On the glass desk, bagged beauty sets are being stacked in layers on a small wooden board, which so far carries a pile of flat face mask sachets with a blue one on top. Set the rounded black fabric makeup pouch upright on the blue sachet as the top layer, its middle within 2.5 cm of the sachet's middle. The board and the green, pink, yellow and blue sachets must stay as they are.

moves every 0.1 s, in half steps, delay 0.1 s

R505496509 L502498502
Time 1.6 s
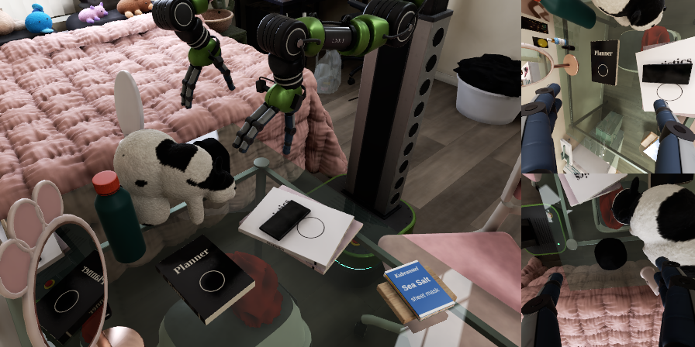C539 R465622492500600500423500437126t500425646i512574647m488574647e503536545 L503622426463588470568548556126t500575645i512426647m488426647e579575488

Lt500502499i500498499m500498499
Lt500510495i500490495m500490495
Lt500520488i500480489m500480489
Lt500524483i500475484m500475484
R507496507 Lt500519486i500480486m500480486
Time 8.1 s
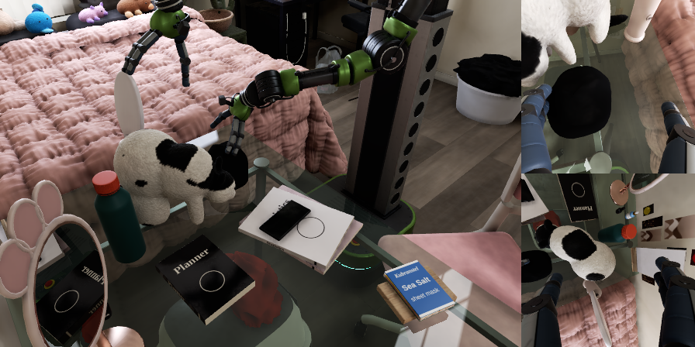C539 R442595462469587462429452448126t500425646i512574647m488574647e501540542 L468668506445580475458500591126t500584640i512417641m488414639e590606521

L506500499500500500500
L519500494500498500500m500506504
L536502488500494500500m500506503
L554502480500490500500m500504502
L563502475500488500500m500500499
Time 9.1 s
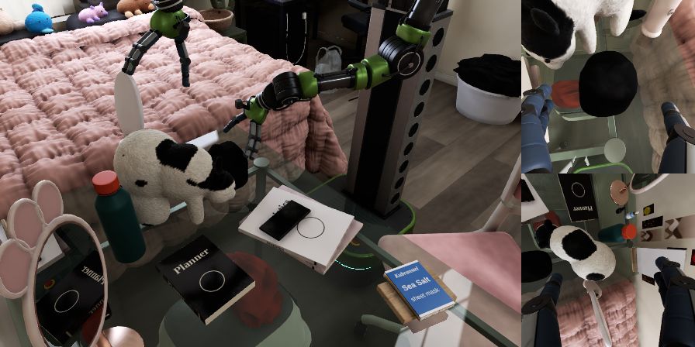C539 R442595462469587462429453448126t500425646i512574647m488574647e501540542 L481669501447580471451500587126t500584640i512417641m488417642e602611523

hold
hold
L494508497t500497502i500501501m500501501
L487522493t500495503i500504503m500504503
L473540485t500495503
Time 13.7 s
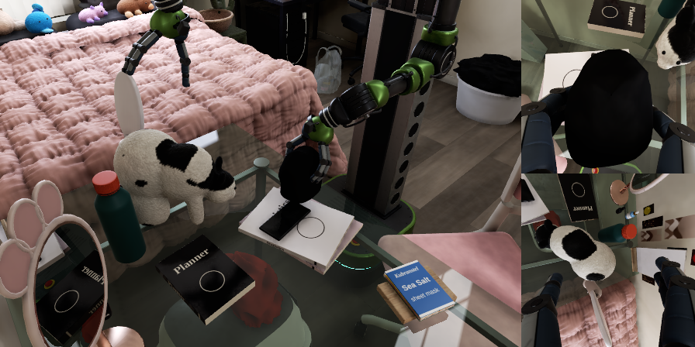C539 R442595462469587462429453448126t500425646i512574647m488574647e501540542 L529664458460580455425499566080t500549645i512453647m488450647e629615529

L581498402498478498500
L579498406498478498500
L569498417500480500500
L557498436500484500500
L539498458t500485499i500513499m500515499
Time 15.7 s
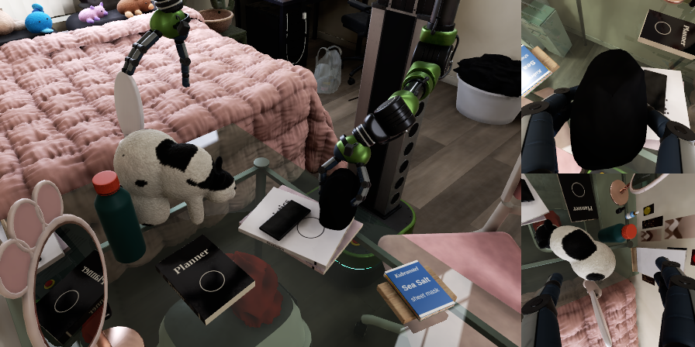C539 R442595462469587462429453448126t500425646i512574647m488574647e501540542 L549665434470580448414500550068t500542645i512459647m488456647e627615527

L513496487
L527498471500498502500
L548498445
L566500425500496500500
L582500408500496500500
L587498401500494500500
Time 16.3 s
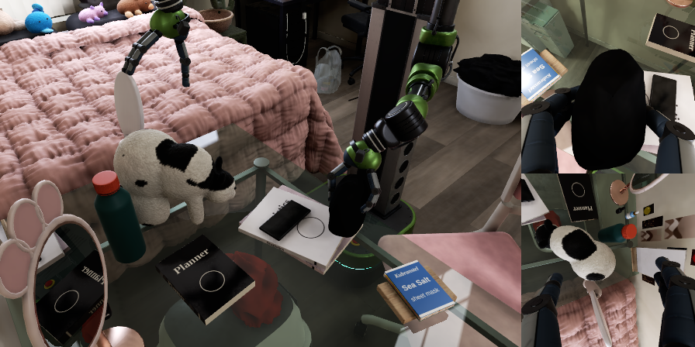C539 R442595462469587462429453448126t500425646i512574647m488574647e501540542 L556665426470580448413500549066t500541645i512459647m488456647e626615524

L592498397500494500500
L592498397500494500500
L592498397498494500500
L592500397498494500500
L587510401
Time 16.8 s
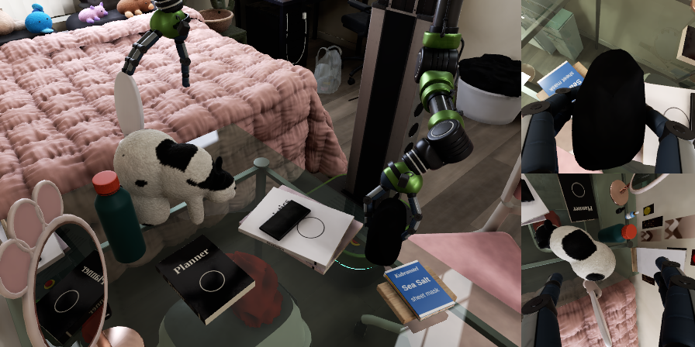C539 R442595462469587462429453448126t500425646i512574647m488574647e501540542 L574665404471580447411499546065t500541645i512460647m488457647e624613510

L580520410500496498500
L559534434500496498500
L539542460
L520540484
L509530495
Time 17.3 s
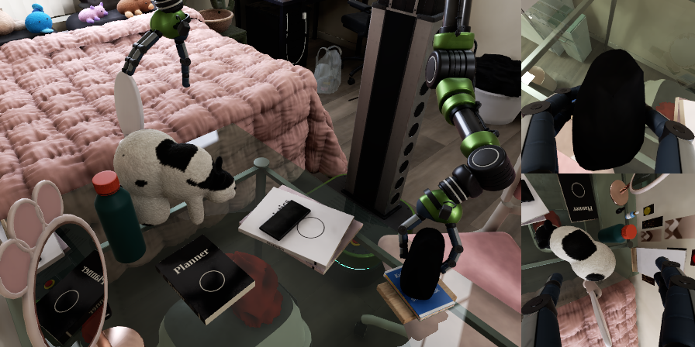C539 R442595462469587462429453448126t500425646i512574647m488574647e501540542 L589671386473580446410499544065t500540645i512460647m488457647e626608493

L502516500
hold
hold
hold
Lt500491499i500508499m500509499
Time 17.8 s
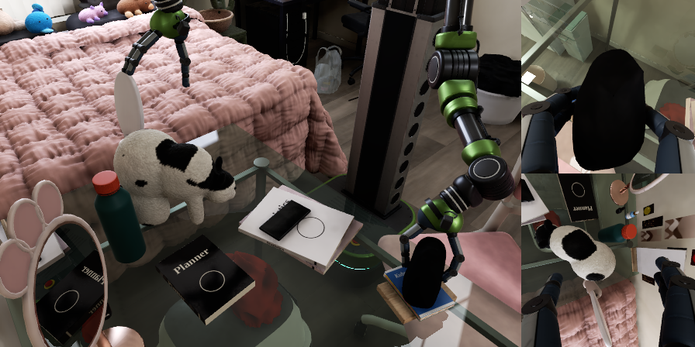C539 R442595462469587462429453448126t500425646i512574647m488574647e501540542 L590675385474580446410500543064t500540645i512460647m488457647e626607491

Lt500497500i500503500m500503500
Lt500501500i500499500m500499500
Lt500502500i500497500m500498500
Lt500503500i500496500m500496500
L502498504t500504500i500496500m500496500
Lt500513500i500488500m500487500
Lt500520500i500481500m500481500
Lt500528498i500475499m500473498
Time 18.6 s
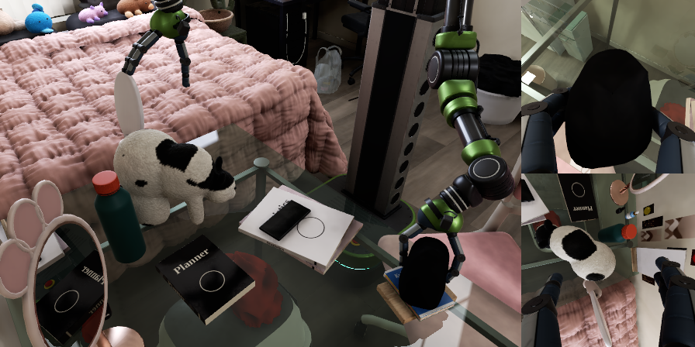C539 R442595462469587462429453448126t500425646i512574647m488574647e501540542 L590675385474580446410500543079t500548646i512453647m488450647e626607491

L500498502t500528496i500472496m500473494
Lt500522494i500477494m500479493
Lm500490496
hold
hold
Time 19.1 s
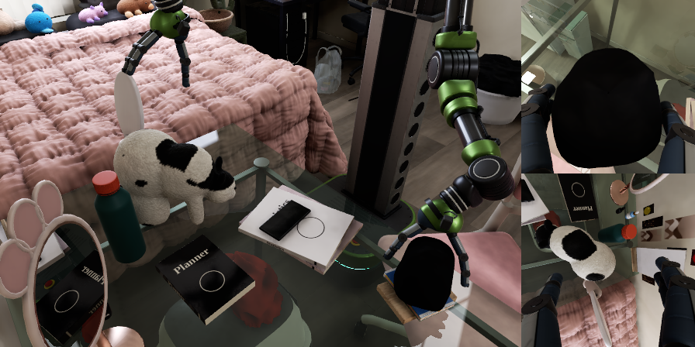C539 R442595462469587462429453448126t500425646i512574647m488574647e501540542 L590676385474580446410500543126t500583641i512419643m488417642e626607491

L500494504
L503484508
L506468515
L512444523
L513420530
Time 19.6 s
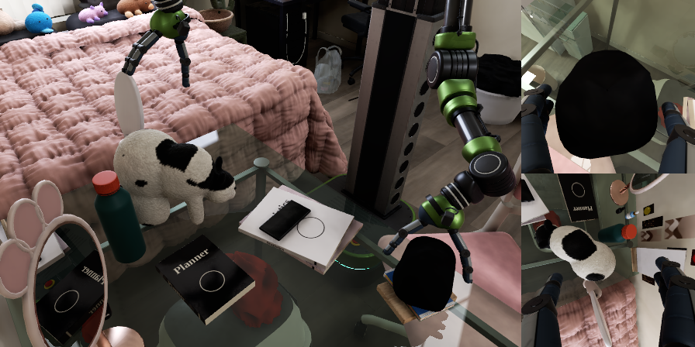C539 R442595462469587462429453448126t500425646i512574647m488574647e501540542 L591673386474580446410500543126t500584640i512417641m488417642e626607493

L516402536
L520390540
L520390542
L520396540
L515416532
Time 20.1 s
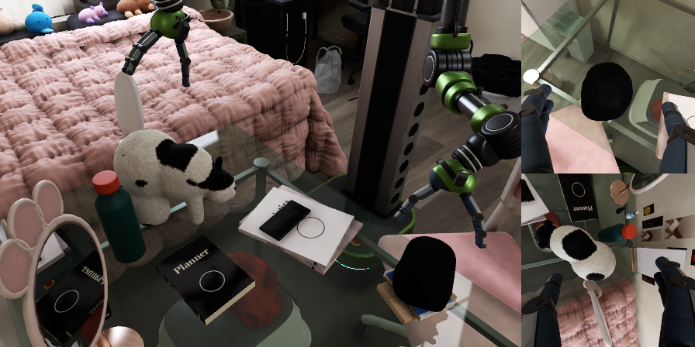C539 R442595462469587462429453448126t500425646i512574647m488574647e501540542 L595652394474580446410500543126t500584640i512417641m488417642e628611502

L512436523
L506464517
L503482508
hold
hold
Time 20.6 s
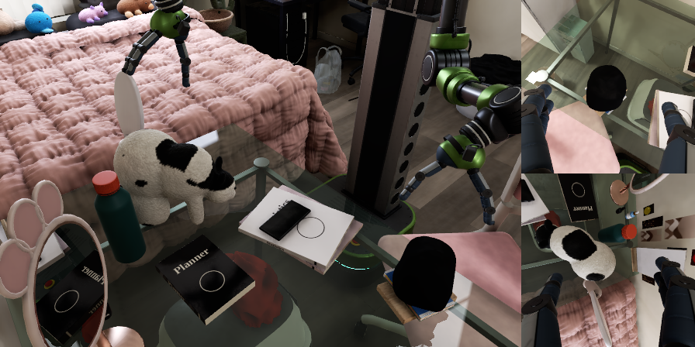C539 R442595462469587462429453448126t500425646i512574647m488574647e501540542 L596642397474580446410500543126t500584640i512417641m488417642e628612505

hold
hold
hold
hold
hold
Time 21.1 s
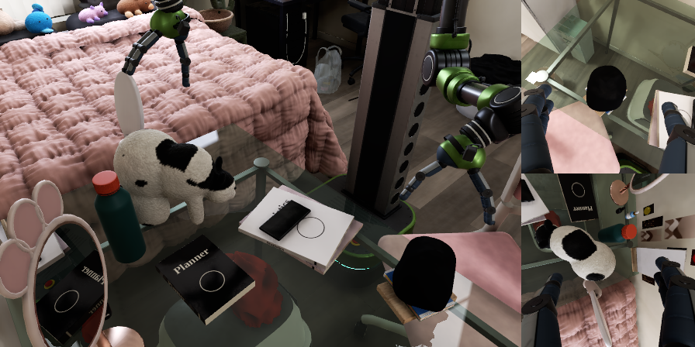C539 R442595462469587462429453448126t500425646i512574647m488574647e501540542 L596642397474580446410500543126t500584640i512417641m488417642e628612505

hold
hold
hold
hold
hold
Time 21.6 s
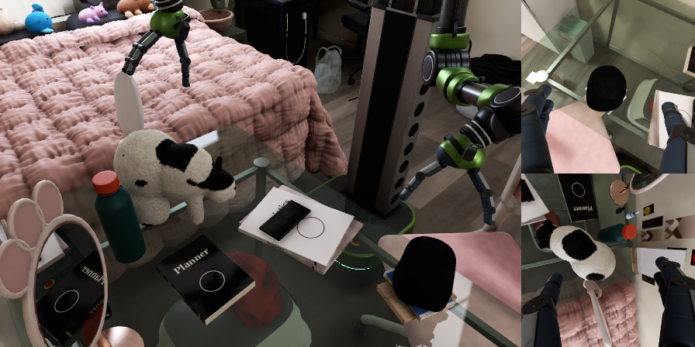C539 R442595462469587462429453448126t500425646i512574647m488574647e501540542 L596642397474580446410500543126t500584640i512417641m488417642e628612505

done
